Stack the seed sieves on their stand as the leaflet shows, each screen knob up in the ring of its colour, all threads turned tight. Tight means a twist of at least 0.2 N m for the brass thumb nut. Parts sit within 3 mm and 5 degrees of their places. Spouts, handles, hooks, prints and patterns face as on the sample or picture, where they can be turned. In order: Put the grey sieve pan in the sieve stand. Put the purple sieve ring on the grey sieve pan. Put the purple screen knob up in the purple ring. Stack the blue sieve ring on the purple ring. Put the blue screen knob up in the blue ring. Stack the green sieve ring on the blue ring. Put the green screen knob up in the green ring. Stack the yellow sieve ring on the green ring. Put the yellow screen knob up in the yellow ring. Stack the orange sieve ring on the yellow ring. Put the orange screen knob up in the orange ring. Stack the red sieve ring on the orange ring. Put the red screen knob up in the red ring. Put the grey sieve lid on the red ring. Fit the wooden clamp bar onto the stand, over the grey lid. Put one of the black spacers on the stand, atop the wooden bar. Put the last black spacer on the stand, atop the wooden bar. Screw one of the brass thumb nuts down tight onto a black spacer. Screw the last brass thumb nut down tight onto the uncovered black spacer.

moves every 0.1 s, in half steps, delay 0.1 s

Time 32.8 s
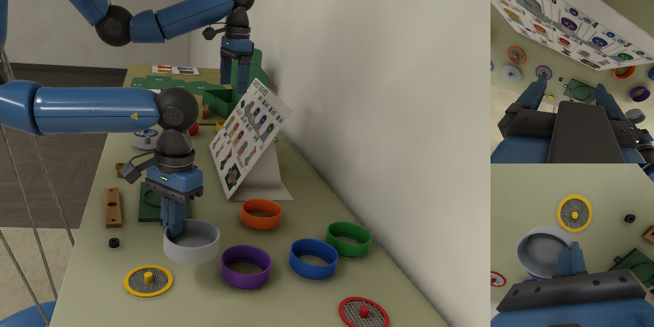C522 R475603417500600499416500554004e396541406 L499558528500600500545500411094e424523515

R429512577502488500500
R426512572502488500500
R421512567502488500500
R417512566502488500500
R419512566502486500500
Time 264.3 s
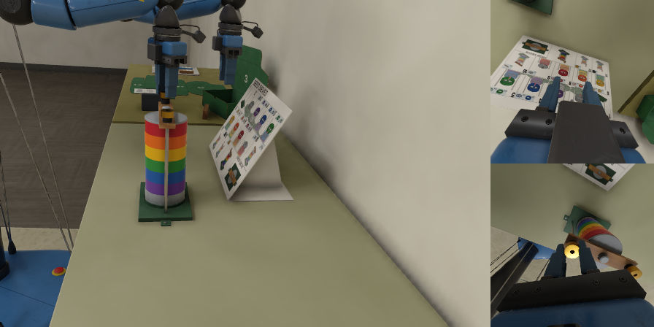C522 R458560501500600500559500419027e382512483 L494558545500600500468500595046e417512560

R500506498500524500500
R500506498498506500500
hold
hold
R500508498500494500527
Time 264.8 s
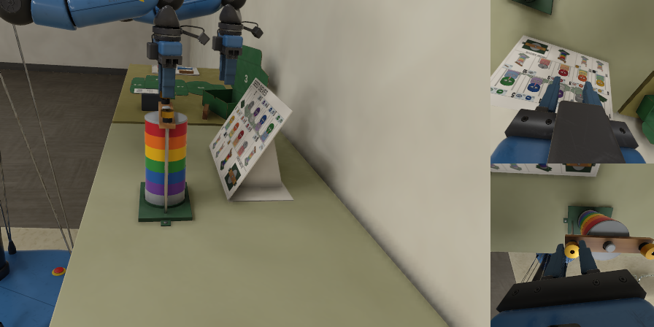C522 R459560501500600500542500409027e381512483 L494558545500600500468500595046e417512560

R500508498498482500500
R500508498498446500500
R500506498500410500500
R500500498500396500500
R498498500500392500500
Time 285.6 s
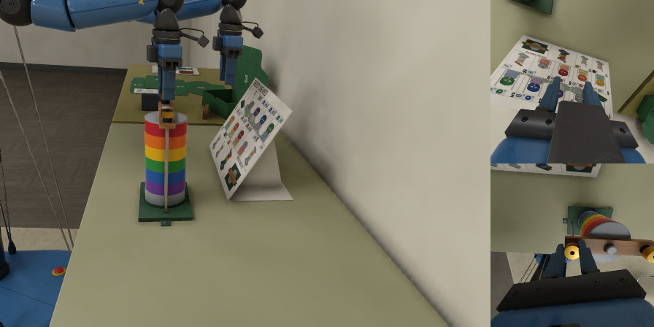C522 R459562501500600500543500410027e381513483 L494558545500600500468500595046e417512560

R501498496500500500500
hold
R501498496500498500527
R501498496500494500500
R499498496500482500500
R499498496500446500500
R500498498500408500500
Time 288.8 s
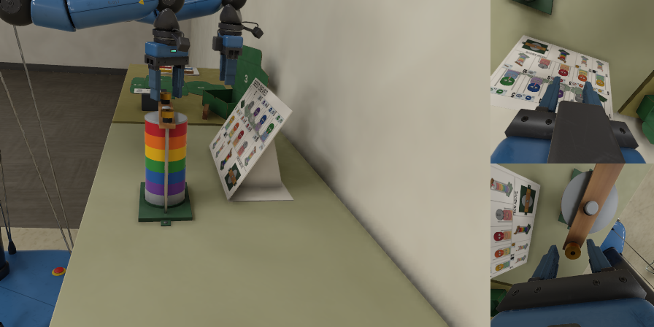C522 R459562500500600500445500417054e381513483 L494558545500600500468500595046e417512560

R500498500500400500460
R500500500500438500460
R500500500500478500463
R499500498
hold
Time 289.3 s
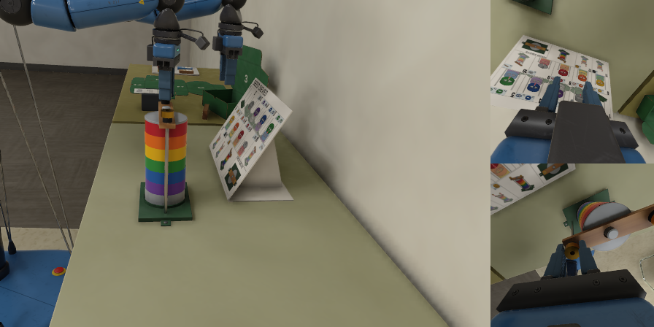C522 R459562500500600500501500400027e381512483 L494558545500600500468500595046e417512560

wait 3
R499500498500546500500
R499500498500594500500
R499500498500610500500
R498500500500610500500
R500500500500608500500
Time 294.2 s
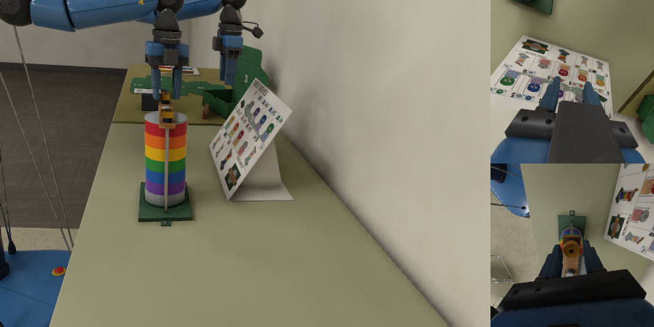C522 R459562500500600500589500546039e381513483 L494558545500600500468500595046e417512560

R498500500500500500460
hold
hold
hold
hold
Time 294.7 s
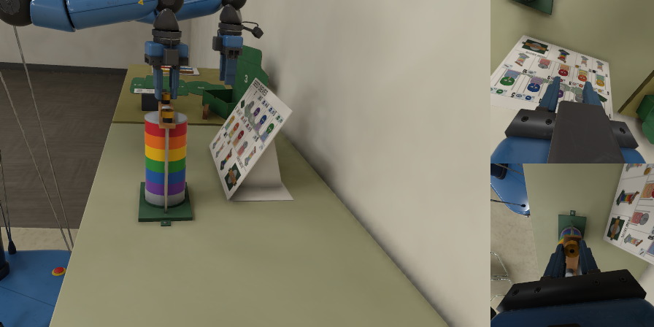C522 R458562500500600500589500546027e381513483 L494558545500600500468500595046e417512560

hold
R502498500500544500500
R502498500500588500500
R502498500500608500500
R501498502500602500500
R503498503500566500500
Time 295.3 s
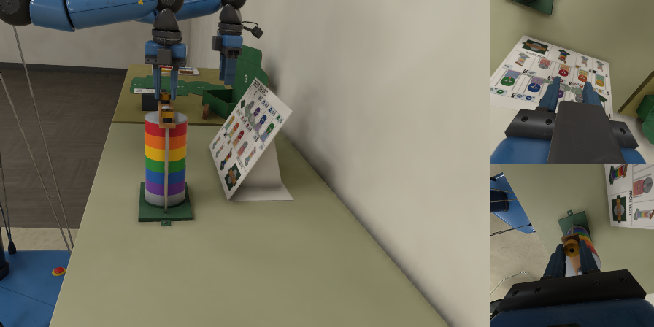C522 R458562500500600500600500490029e381513482 L494557544500600500468500595046e417512560

R503498503500530500500
hold
hold
R504498501500504498518
hold
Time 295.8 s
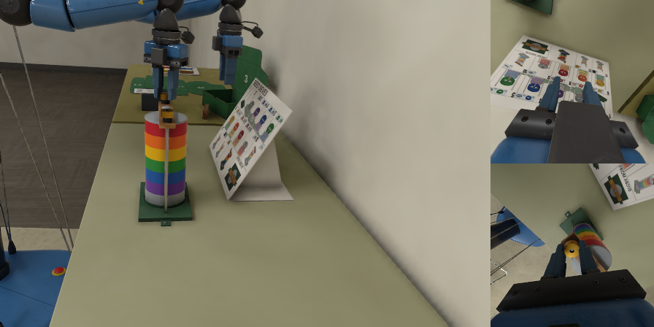C522 R458562500499600500596501471027e381513483 L494558545500600500468500595046e417512560

hold
hold
hold
hold
hold
R498488500
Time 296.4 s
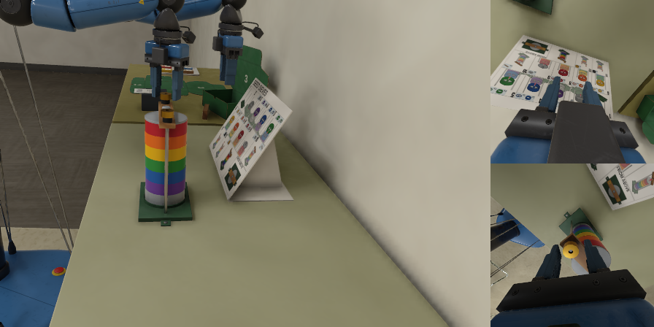C522 R459562500500600500595500470045e381513483 L494558545500600500468500595046e417512560

R498476500
R500470500
R502472500500492500500
R500482500500454500500
R500494500500414500500
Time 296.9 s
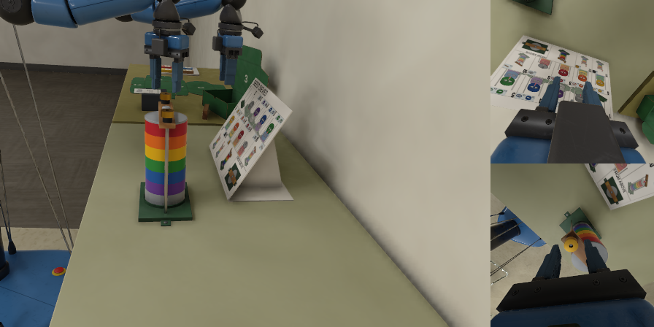C522 R459556500500600500597500477045e382512483 L494558545500600500468500595046e417512560

R498498500498396500500
R500498500498392500500
R500500502500390502500
R500500502500390502500
R498500500500392500500
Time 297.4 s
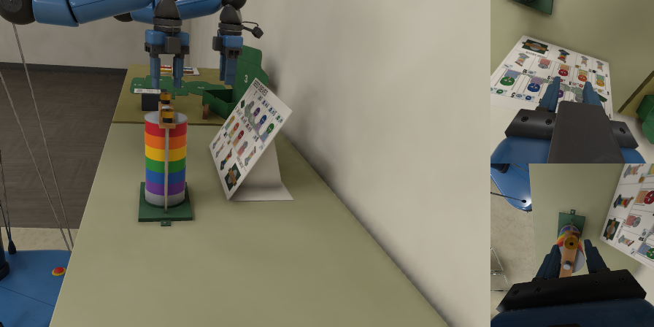C522 R459555500500600500572500569045e382512483 L494558545500600500468500595046e417512560

R498500500500392500500
R500500500500392500500
R500498500500392500500
R500498500500390500500
R500500500500390500500
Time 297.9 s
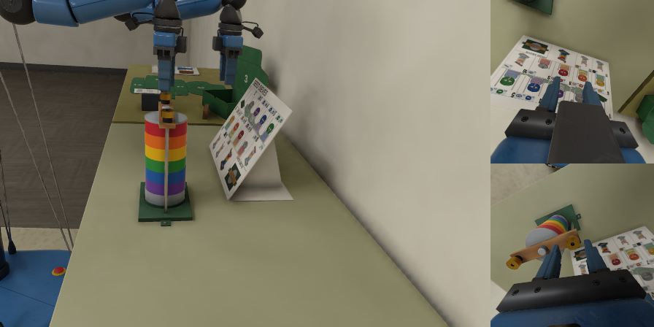C522 R459555500500600500477500597045e382512483 L494558545500600500468500595046e417512560

R500500500500392500500
R498500500500392500500
R498498500500392500500
R500498500500390500500
R500498500500390500500
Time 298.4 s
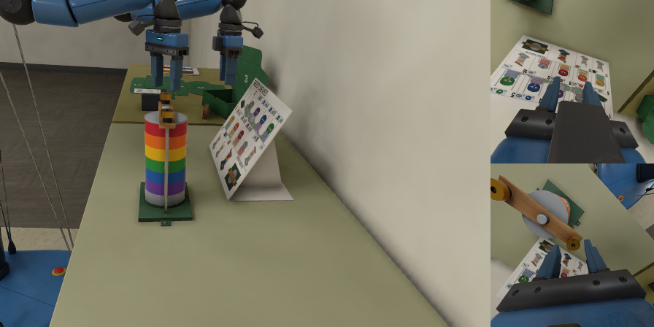C522 R459555500500600500405500530045e382512483 L494558545500600500468500595046e417512560

R499498496500398500500
R503488478500426500500
R508480459498456500500
R513480439500466500500
R513488425500466500500
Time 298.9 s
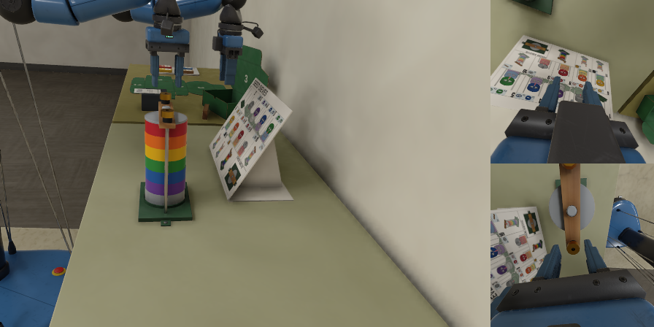C522 R460552492500600500410500457045e384511479 L494558545500600500468500595046e417512560

R515496417500466500500
R515500415500466500500
R517506416500466500500
R515510423498466500500
R511514441498472500500
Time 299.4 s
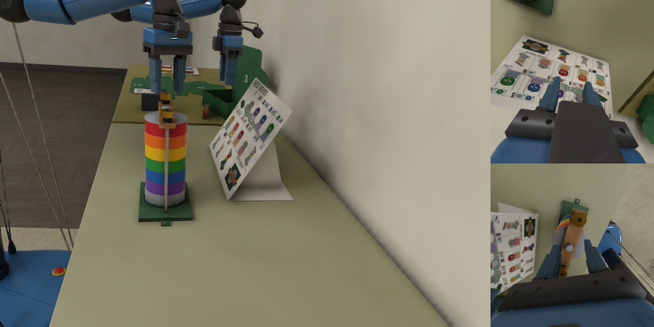C522 R465552471500600500426500432045e387509469 L494558544500600500468500595046e417512560

R506516460500480500500
R503512480500488500500
R502506492500494500500
hold
hold
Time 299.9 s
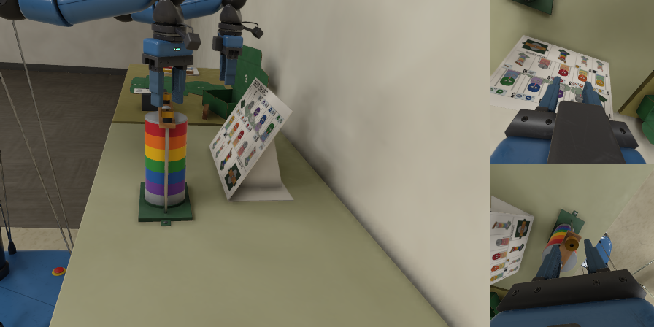C522 R466556463499600500437500422045e387508467 L494558545500600500468500595046e417512560

hold
hold
hold
R498500501
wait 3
R500514500
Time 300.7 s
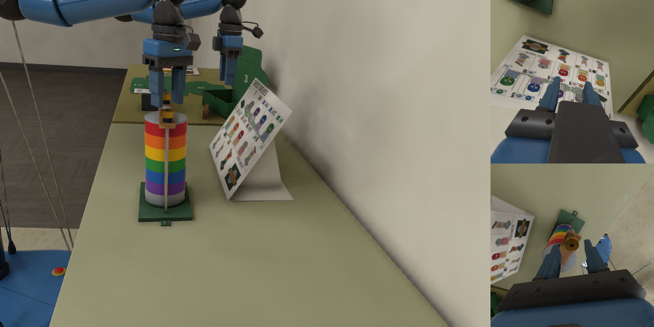C522 R466556463500600500437500423045e387508467 L494558545500600500468500595046e417512560

R500528500
R500528500500500498500
R500520500
R500510500
R500502500
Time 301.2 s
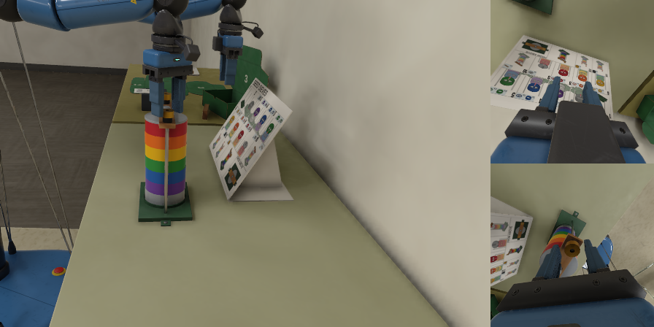C522 R466562463500600500437500423045e386509467 L494558545500600500468500595046e417512560

hold
R498500500498500500460
R498500500498500500460
R500498500500500500460
R500498500
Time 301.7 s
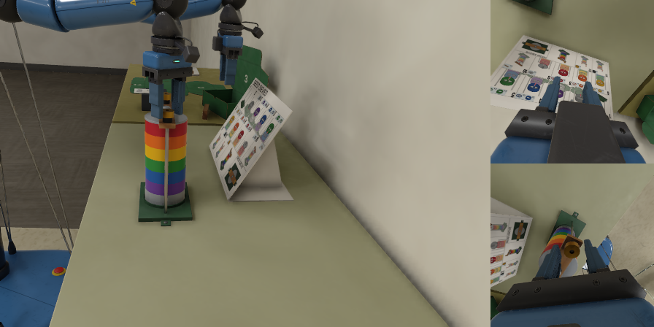C522 R466562463500600500437500423031e386509467 L494558545500600500468500595046e417512560

R500500500500500500469
hold
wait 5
R500500500500542500500
R500500500500584500500
R500500500500602500500
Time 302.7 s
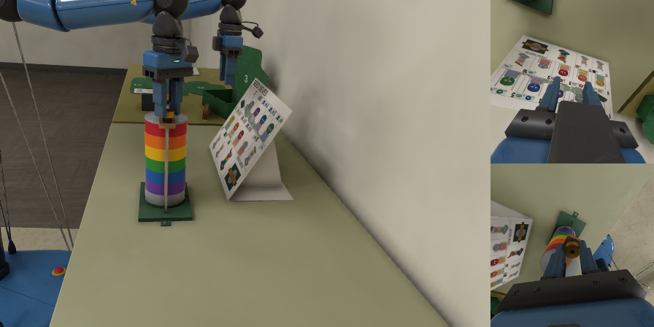C522 R466562463500600500422500437028e386509467 L494558545500600500468500595046e417512560

R500500500500606500500
R500500500500608500500
R500500502500606500500
R500500500500608500500
R500498500500608498500
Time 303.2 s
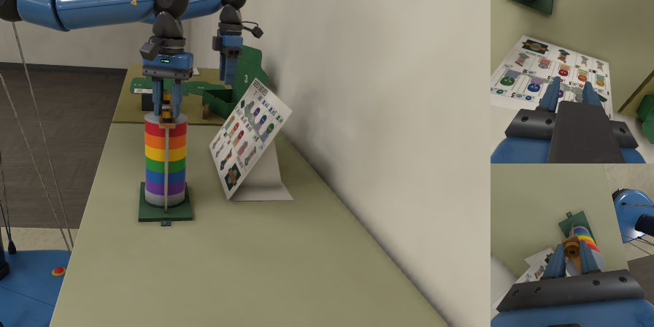C522 R466562463500600499403500526028e387509467 L494558545500600500468500595046e417512560

R500498500500606498500
R500498500500608500500
R500498500500608498500
R500500500500606498500
R500500500500608498500
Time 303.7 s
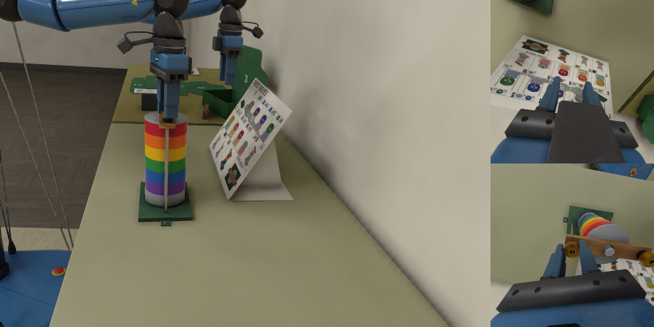C522 R466562463500600500465500594029e386509467 L494558545500600500468500595046e417512560

R500500500500606500500
R500500500500606500500
R500500500500608500500
R498498500500606500500
R498498500500608500500
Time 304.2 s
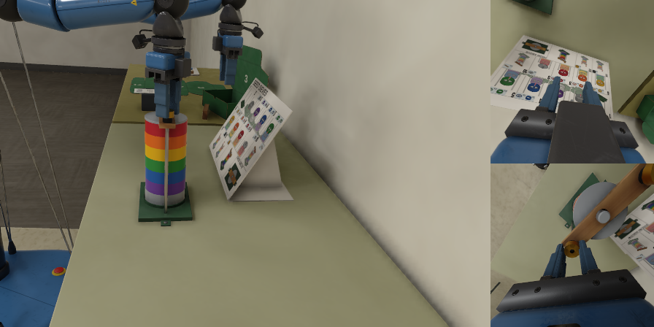C522 R466562463500600500557500582029e386509467 L494558544500600500468500595046e417512560

R500498500500608500500
R500500500500606500500
R500500500498608500500
R500500500500608500500
R500500500500606500500
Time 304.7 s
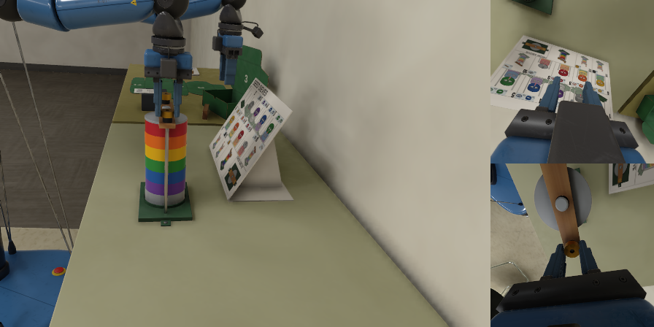C522 R466562463500600500600500500028e386509467 L494558544500600500468500595046e417512560

R500498500500602500500
R500498500500564500500
R500498500500526500500
hold
hold
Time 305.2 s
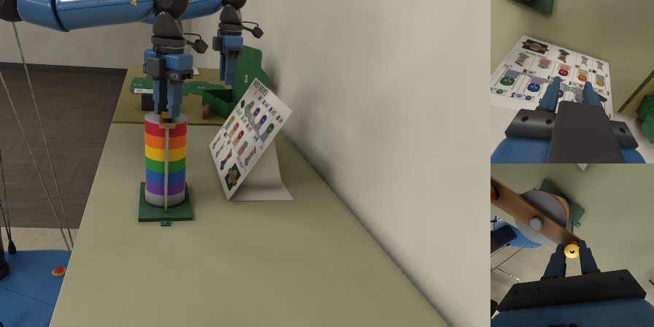C522 R466562463500600500586500448027e386509467 L494558545500600500468500595046e417512560

hold
hold
hold
R502498499
hold
hold
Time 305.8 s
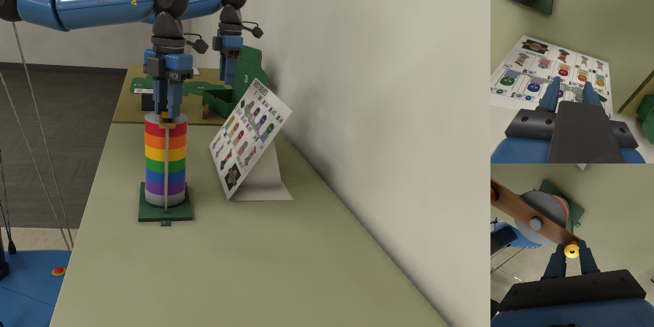C522 R466562463500600500585500448027e387509467 L494558545500600500468500595046e417512560

hold
R502498499500506498518
hold
hold
R500498500500504500500
hold
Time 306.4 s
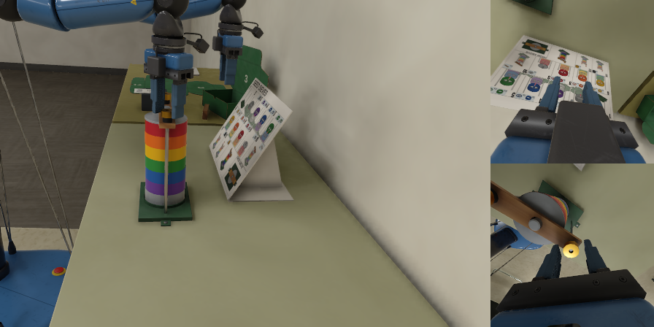C522 R466561463500600500584500446045e387509467 L494558545500600500468500595046e417512560

hold
R498494501
R498482500
R500474500
R500470500
R497468487500494500500
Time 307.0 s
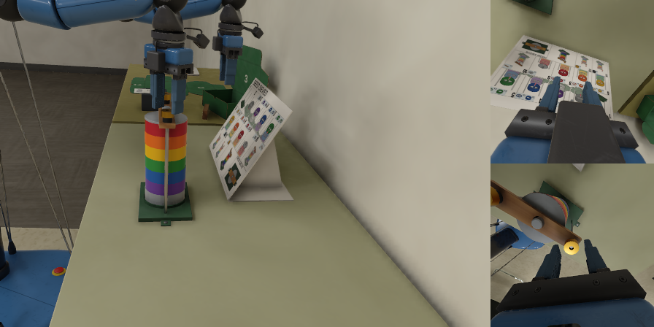C522 R466557463500600500584500445045e387508467 L494558545500600500468500595046e417512560

R495466464500484500500
R493468438500474500500
R492474419500470500500
R490480411500470500500
R490486409500470500500
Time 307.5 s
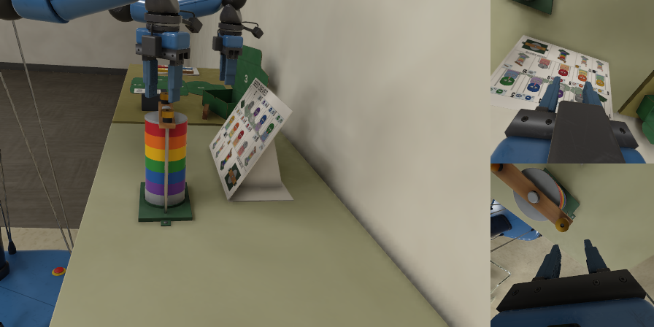C522 R465549448501600500593500463045e387507459 L494558545500600500468500595046e417512560

R491492421498472501500
R492498442498478501500
R494502466500484500500
R498504485
R499502496500496500500
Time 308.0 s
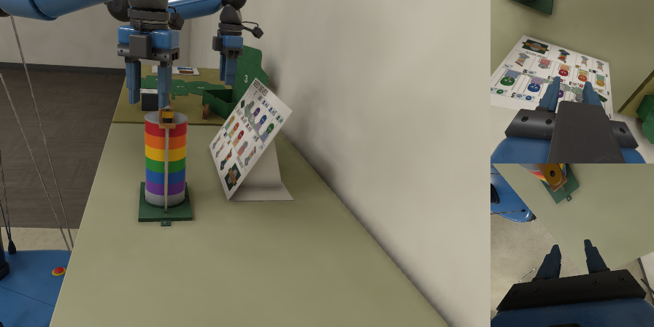C522 R463548432500600500599500484045e387506452 L494558544500600500468500595046e417512560

hold
hold
hold
hold
R500500502
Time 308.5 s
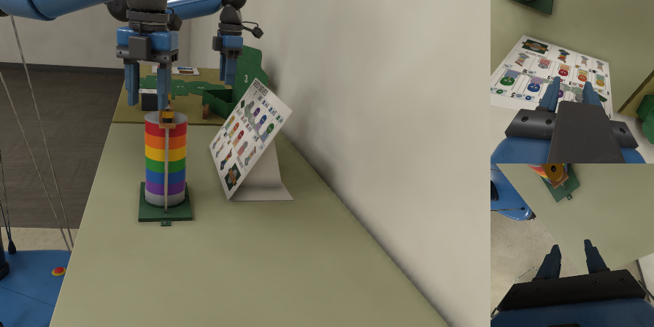C522 R463549432500600500599500485045e387506452 L494558545500600500468500595046e417512560

hold
hold
hold
hold
hold
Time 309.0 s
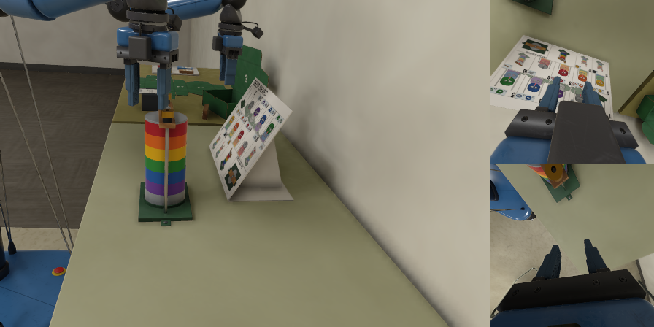C522 R463549432500600500599500485045e387506452 L494558545500600500468500595046e417512560

done
